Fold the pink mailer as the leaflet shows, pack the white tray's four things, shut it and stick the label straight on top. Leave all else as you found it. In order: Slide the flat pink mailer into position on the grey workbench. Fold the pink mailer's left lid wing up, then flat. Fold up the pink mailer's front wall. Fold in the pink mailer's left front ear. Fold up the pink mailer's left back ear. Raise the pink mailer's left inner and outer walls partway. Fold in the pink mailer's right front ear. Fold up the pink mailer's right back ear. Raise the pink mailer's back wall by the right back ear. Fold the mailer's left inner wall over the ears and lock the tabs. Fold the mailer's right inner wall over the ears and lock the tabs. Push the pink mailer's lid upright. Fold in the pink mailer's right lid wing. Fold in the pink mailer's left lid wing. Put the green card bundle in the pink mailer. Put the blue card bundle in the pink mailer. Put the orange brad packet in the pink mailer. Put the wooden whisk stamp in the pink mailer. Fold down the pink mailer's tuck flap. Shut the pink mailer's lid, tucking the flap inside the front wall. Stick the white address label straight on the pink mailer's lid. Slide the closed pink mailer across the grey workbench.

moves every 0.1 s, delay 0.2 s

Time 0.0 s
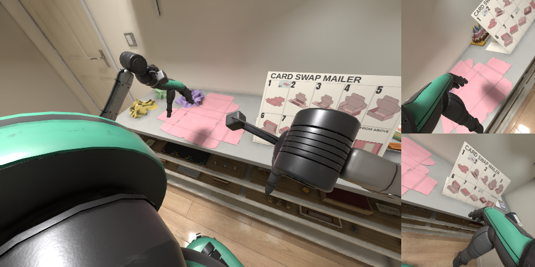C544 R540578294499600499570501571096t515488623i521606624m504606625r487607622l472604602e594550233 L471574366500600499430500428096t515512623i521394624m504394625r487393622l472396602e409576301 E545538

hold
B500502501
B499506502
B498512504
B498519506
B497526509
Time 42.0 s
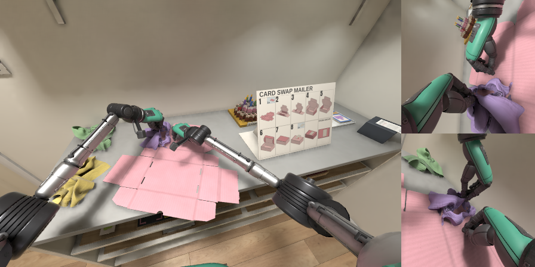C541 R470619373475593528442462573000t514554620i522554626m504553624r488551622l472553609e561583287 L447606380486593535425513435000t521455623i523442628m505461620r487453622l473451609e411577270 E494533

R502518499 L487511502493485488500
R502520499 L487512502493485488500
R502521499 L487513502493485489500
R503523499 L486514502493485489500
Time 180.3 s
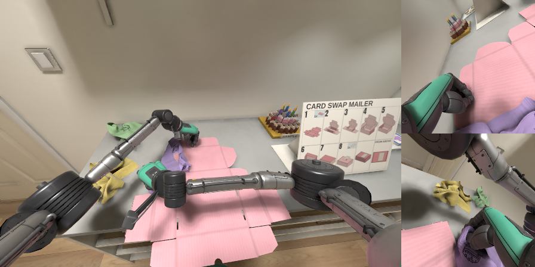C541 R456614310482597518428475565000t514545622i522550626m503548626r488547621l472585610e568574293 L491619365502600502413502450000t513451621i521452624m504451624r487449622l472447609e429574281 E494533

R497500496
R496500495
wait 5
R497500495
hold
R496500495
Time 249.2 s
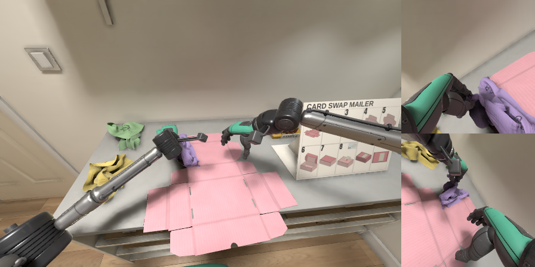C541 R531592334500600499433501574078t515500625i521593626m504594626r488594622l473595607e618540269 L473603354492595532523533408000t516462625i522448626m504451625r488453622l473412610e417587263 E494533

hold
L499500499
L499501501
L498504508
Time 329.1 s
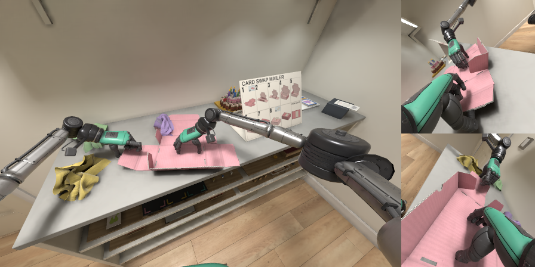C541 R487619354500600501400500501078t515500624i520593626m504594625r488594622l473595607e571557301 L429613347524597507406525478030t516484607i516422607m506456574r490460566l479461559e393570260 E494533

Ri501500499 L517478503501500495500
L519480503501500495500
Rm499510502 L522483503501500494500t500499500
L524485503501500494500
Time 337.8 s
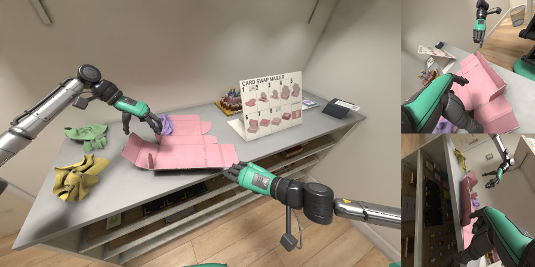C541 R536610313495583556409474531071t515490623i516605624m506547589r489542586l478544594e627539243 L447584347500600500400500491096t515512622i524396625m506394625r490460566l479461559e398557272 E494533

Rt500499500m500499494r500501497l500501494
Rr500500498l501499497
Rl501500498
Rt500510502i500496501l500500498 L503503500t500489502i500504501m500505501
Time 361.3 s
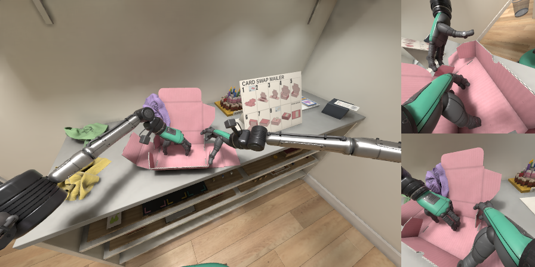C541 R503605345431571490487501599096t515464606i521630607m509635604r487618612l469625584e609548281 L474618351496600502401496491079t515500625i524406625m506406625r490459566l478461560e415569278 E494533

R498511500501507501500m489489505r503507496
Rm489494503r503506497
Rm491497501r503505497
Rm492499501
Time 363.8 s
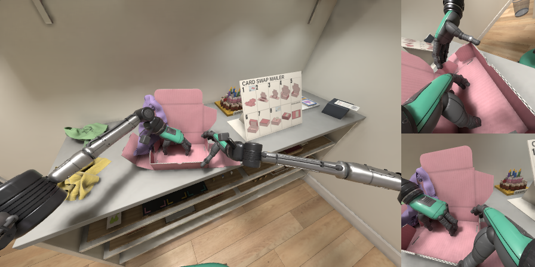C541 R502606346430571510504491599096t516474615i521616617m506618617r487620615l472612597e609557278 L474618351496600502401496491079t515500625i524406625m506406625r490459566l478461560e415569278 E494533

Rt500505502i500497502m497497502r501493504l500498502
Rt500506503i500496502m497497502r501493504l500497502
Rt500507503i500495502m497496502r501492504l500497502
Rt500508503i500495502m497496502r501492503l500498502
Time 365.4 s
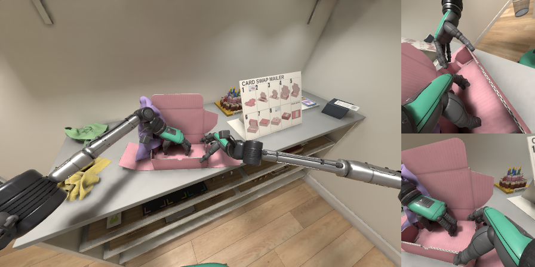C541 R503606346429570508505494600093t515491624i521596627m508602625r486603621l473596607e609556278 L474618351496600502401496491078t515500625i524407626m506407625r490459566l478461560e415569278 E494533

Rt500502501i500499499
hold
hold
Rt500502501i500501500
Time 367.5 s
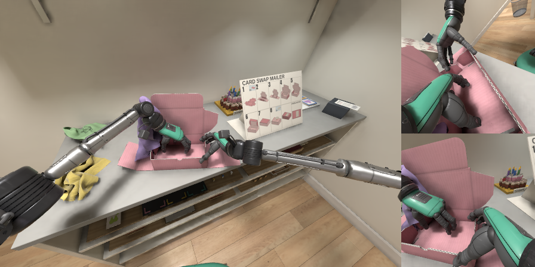C541 R502606346429570508505494600095t515488623i521598626m508599625r486599621l473592608e608556278 L474610349492600500401492491082t515500625i523407625m506400627r490459566l478461560e413566278 E494533

L488466486500497499500
L482468483500494497500
L473474480501488494500
L466479480502484492500
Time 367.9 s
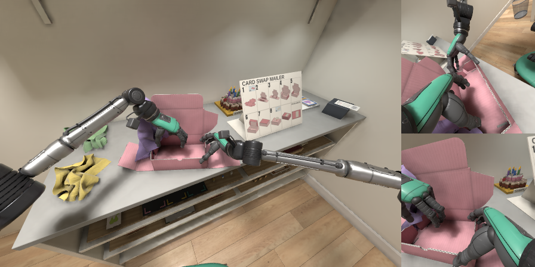C541 R502606346429570508505494600095t515488623i521598626m508599625r486599621l473592608e608556278 L469596344493600500401493486079t515500625i523407625m506406626r490459566l478461560e404563275 E494533

L462482479503482491500
L463482479503482490500
L464483480503483490500
L468485481502484492500
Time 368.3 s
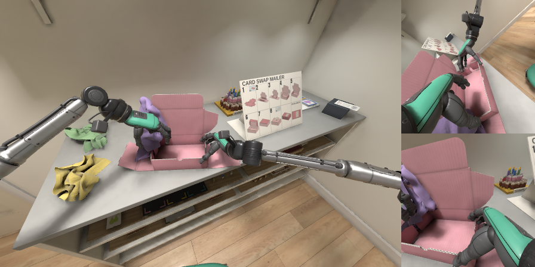C541 R503606346429570508505494600095t515488623i521598626m508599625r486599621l473592608e609556278 L455587335505600505408507463079t515500625i523407625m506406626r490459566l478461560e388562257 E494533

L475488485501487494500
L483492490500491496500
L491496496500496498500
L497499500500499499500
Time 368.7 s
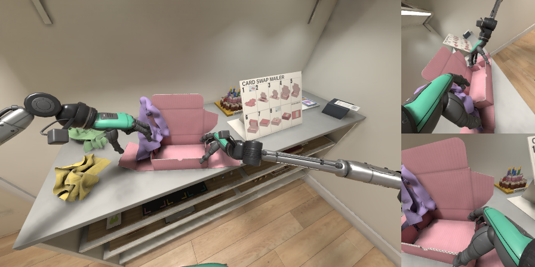C541 R503606346429570508505494600095t515488623i521598626m508599625r486599621l473592608e609556278 L445581329513599510417516446079t515500625i523407625m506406626r490459566l478461560e378557242 E494533

hold
hold
hold
hold
L500502502
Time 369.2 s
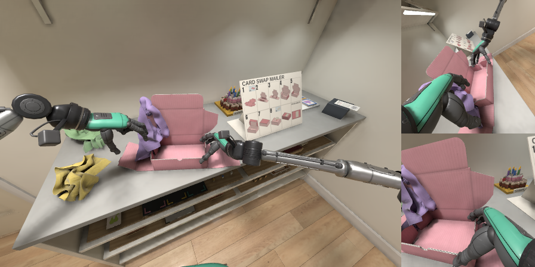C541 R503606346429570508505494600095t515488623i521598626m508599625r486599621l473593608e608556278 L444581328514598510418517445079t515500625i523407625m506406626r490459566l478461560e378556240 E494533

hold
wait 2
R501507500t500501500i500502499m498501500r501496501l499503499 L510499508504496496500t500497500i500504500m500504500e500500500
R501507499t500497499i500507498m498507499r501503500l500506497 L521497514508492492500i500505500e501503500
R501507498t498491496i500515494m496513496r502510497l499515492 L530497516511490490500t500497500i500505500m500504500
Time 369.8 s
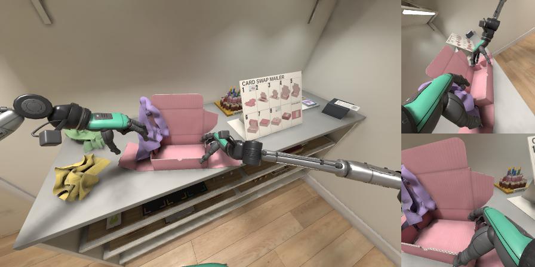C541 R503606346429570508505494600095t515488623i521598626m508599625r486599621l473593608e609556278 L444581329514598511418518445079t515500625i523407625m506406626r490459566l478461560e378557241 E494533

R501506499t499489494i500516493m495512496r502515496l499518489 L535497516512490489500t500497500i500505500m500505500
Rt499491494m494513494r502514495l499513491 L538497516513489488500t500497500i500505500
Rt500496497m493509496r502512495 L540497516513489488500t500497500i500505500m500505500
Rt501499499m493506497l500504497 L540497516514489488500t500497500i500505500m500505500
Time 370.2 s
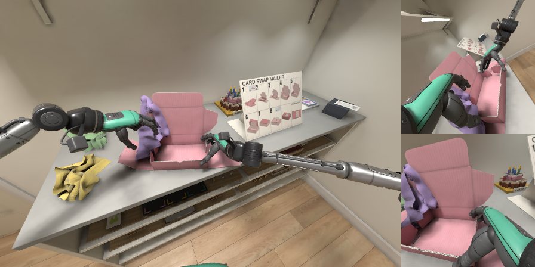C541 R502607345429570508505494600096t514479619i522614619m509613621r486613617l472609599e609556277 L457579336525593528431537438068t515496625i523414625m506412626r490459566l478461560e380561242 E494533

Rm494502499r503504498l500504497 L540498518514489488500t500497500i500505500m500505500
Rt500503501i499498501m495498501r502498501l499504496 L539497521513489488500t500497500i500505500m500506500
R501504501t500507503i499496502m495495502r502496502 L537498525513489488500t500496500i500505500m500506500
Rt500512505i500493503m496493503r501491506l500496503 L532498528512489489500i500505500m500506500
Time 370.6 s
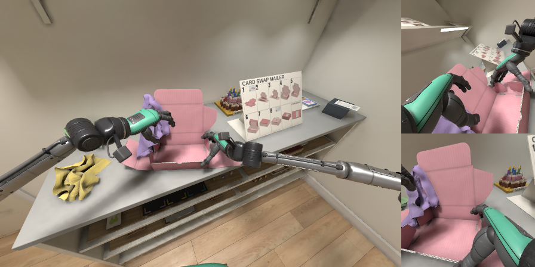C541 R502607345429570508505494600096t515477617i521616618m508622616r486622613l472613596e609556277 L474578343534581548448559438058t515492625i523420625m506418626r490459566l478461560e390576247 E494533

Rt500510504r501491505 L527499529511490491500t500496500i500505500m500506500
Rt500506502r502492504 L517498526508493494500t500496500i500505500m500506500
Rt500501500r502494503 L508498523504496497500t500496500i500505500m500506500
Rt500498499i500501499l499501499 L501498521502498498500t500495500i500505500m500506500
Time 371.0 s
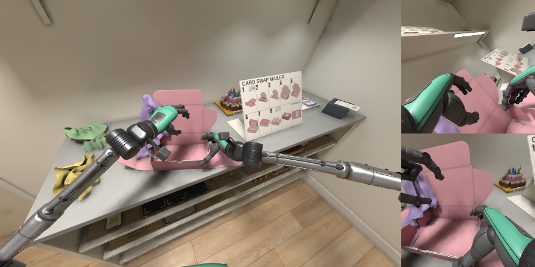C541 R502607345429570508505494600096t515486621i521610621m509616619r486617616l473608600e609556277 L486576355537567565466574442047t515488625i523427625m506426626r490459566l478461560e409591251 E494533

Rt500496499i500502500r502494503l499500500 L500499518t500495500i500505500m500506500
Rm495500501r502493503l499500500 L499499512t500494500i500505500m500506499
Rt500497499 Lt500494500i500505500m501506499
Rm495500501r502493503l500501500 Lt500494500i500505500m501506500
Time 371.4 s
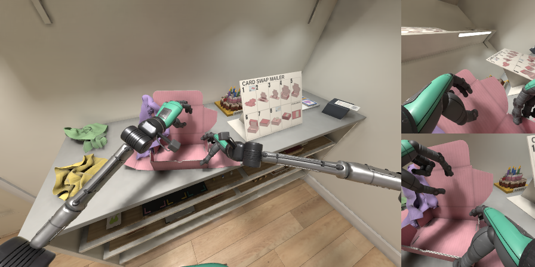C541 R503607345429570508505494600096t515484620i521611621m509615619r486616617l472606601e609556277 L487575363537564567469577443034t515482625i523433625m506434626r490459566l478461560e412591255 E494533

Ri500501499m495502499r502495502l500503498 Lt500494500i500505500m500505500
Rt500497499i500505497r502503497l500509493 Lt499494500i500505500m500505500
Lt499494500i500505500m500506500
Lt500493500i500505500m500505500
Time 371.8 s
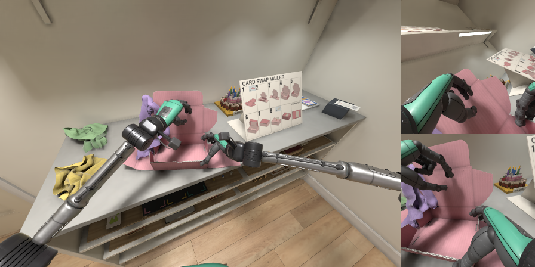C541 R503607345429570508505494600096t515481619i521611621m509614620r486615618l472607600e609556277 L487575364537564567469577444020t515475625i523439626m506441625r490459566l478461560e412591255 E494533

Rt500499499 L500500501t500493500i500506500m500506500
L500500506t500493500i500506500
L499500512499500501500t500493500i500505500
L498501516t500493500
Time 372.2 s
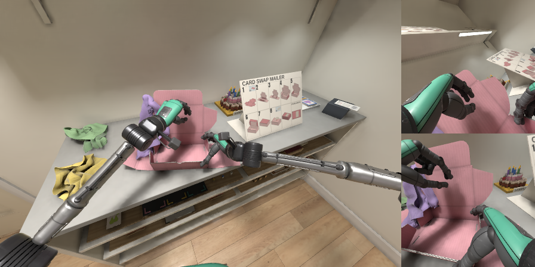C541 R502607345429570508505494600096t515479618i522616618m509618618r486619614l472614595e609556277 L487575364537564567469577444005t515467625i524446626m507448626r490459566l478461560e412591255 E494533

L498500516t500493499
L499501515499500500500t501491497i499504498m499503498r500500499l500500499
L499500515498500501500t501485494i498508497m499507496r500500498l500500498
Rt500503502i499495503m495496503r501489507l500491507 L499501516497500502500t504471486i496514493m498514492r500500497l501500497
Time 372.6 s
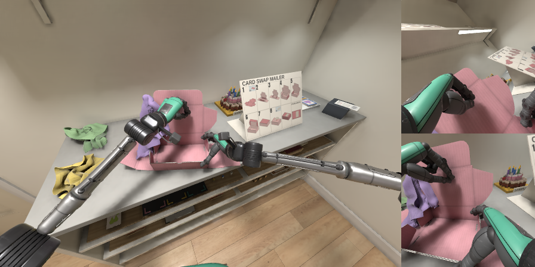C541 R502607345429570508505494600096t515478617i522616618m509618618r486619614l472614595e609556277 L486575370536565567469576443000t515460625i524449626m507450626r490459566l478461560e413587260 E494533

L499502516496500502500t506461476i494520489m498519488r500500497
L499503516496500502500m498517488r500500497l501499497
Rr502491504 L499504515496500502500t505466479i495519490m498515490r500500497
L499502511497500502500t506465477m498516489r500500497l500500498
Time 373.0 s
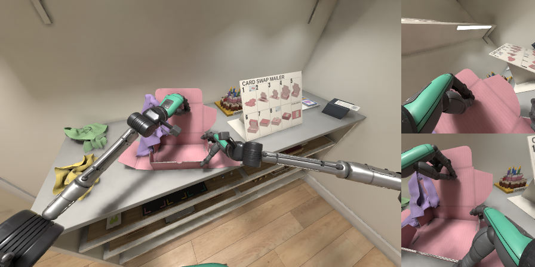C541 R502606345429570508505493600096t515479618i521612621m509617620r486617618l472606601e609556277 L486576376535569563467572439000t515455623i523451625m506453624r490459563l479461557e413583266 E494533

Lt505471483i495515492m499513492r500500497l500500498
L500500501t504472485i495514493m499512493l500500498
Lt504473485r500499498l500499498
Lt504474486m499511493
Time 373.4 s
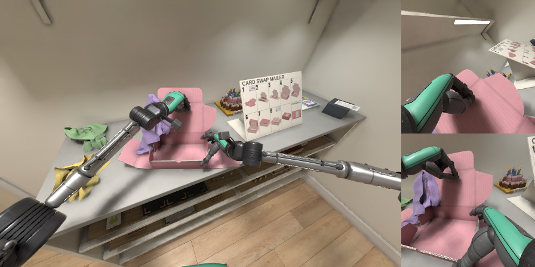C541 R502606345429570508505493600096t515480619i521611621m509618620r486616618l472605602e609556277 L486577379533572561465569437000t515454623i524451625m506453624r490460559l479460554e413580268 E494533

Li495514493r499499499l500499499
Lt504473485i494515493m499513492r499499499
Lt504472484i495517492
Lt504472483m499513491
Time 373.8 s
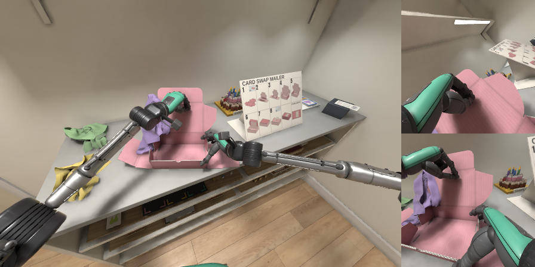C541 R502606345430570508505493600096t515480619i521611621m509618620r486616618l472605602e609556277 L486577379533572561465570437000t515454622i523449626m506453624r490458557l478459552e413581268 E494533

Lt504474485i495515492m499512492
Rm497497501 L500501501t506467478i494519489m499516489r500499500
R501506499i500501500r502493502l500501499 L503502505499501500500i494520489r500499499
R501506498t500500499i500502499r502496501l500504497 L508504511498502501500t506467479l500499499
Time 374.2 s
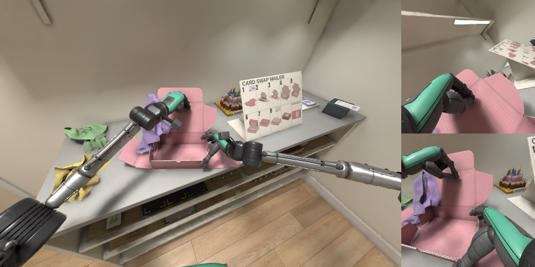C541 R503606345430570508505493600096t515480619i521611621m509618620r486616618l472605602e609556277 L486577379533572561465570437000t515453622i522449625m506453624r490458557l478459552e414581268 E494533

R501506498i500503498r502500499l500506496 L511505514497502501500
R501507498r502500499l500506496 L511506515497502502500
Rt500499500m494495502r502499499l500503498 L510508515496502502500t504473484i494515492m499513491
Rm494493503r502498500 L508509516495501503500
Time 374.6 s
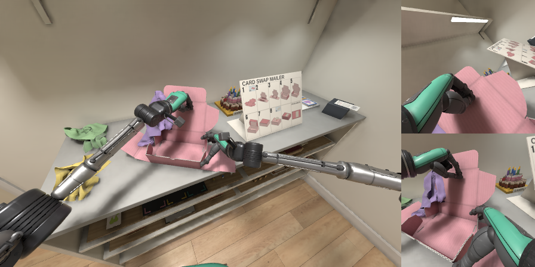C541 R503607344429570508505493600096t515480618i522613620m511620619r486617617l472611598e609556277 L490579384534575558462567436000t515452622i524451625m505453623r490457556l478458551e416577273 E494533

Rm493492503 L507510515494500504500
Rm492491503r503497501 L506510515494500504500t504473484i494514493l501501501
Rm492489503 L505512514494500503500t505468479i493517491m498516489l501501500
Rm492489503r503497501 L504513513494500503500
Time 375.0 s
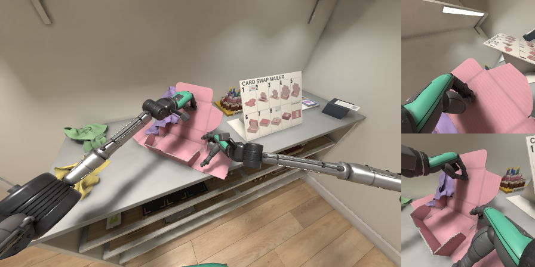C541 R503607344430570509505493600096t515479618i521613620m509619619r486616616l472612597e609556277 L493583390530580551458559431000t516452622i525452624m506453624r490457556l478458551e421571279 E494533

Rm492491503 L502513512494499503500
Rm493493502r502501500 L502513512495500503500l500499500
Rm495497501 L501510508497500503500
Rm497498501r503504499
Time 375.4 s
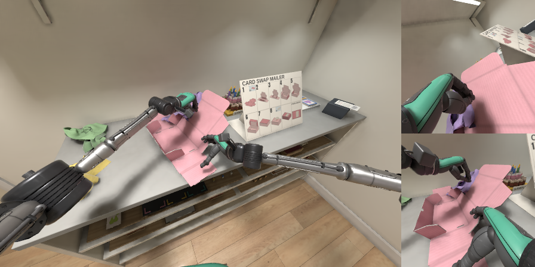C541 R503608344429570507505495600096t515479618i521614619m502610622r487611618l472612597e609557277 L494589395527586544456552426000t515452622i523451625m506453624r490457556l478459551e427567283 E494533

Rm497499501
Rm498500500r503504498 L500499500
Rm498500500r503505498
Rm499500500r504505498
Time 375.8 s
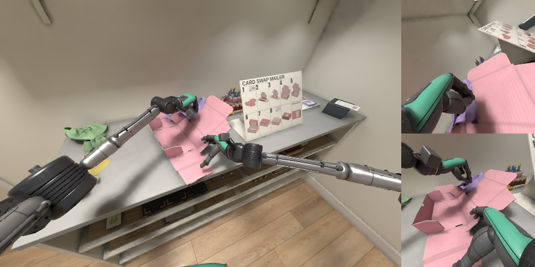C541 R503608344429570507505496600096t515480618i521614619m501611622r487612618l472612597e609557277 L494590396525586543455550426000t515452622i523451625m506453624r490457556l478458551e429566284 E494533

Rm499500500
Rm500500499r504504498
R500498498 L500499499
Rm500499500
